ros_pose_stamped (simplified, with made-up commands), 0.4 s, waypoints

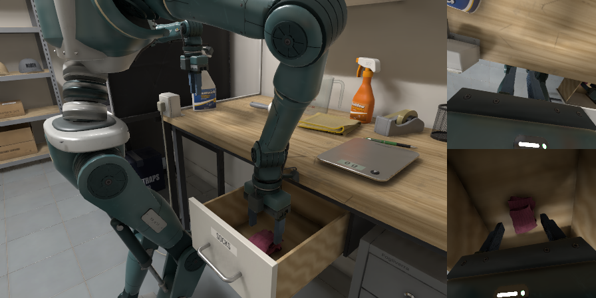R 227 -377 655, 0 1 -100, 0 -100 -1, 76. L 342 96 926, 1 0 -100, 1 -100 0, 24. Base. Camera -185 -761 1105, 56 74 -38, 79 -61 -3
right_pose: {position: {x: 0.2274, y: -0.3774, z: 0.6547}, orientation: {x: -1.000, y: 0.000, z: -0.002, w: 0.005}}
right_gripper: {position: 0.0758}
left_pose: {position: {x: 0.3420, y: 0.0957, z: 0.9257}, orientation: {x: 1.000, y: 0.007, z: 0.004, w: 0.001}}
left_gripper: {position: 0.0240}
base: {forward: 0.0000, left: 0.0000, turn_left: 0.000}

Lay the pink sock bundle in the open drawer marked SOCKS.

right_pose: {position: {x: 0.2280, y: -0.3783, z: 0.7587}, orientation: {x: -1.000, y: -0.001, z: -0.002, w: 0.005}}
base: {forward: 0.0001, left: -0.0001, turn_left: 0.000}
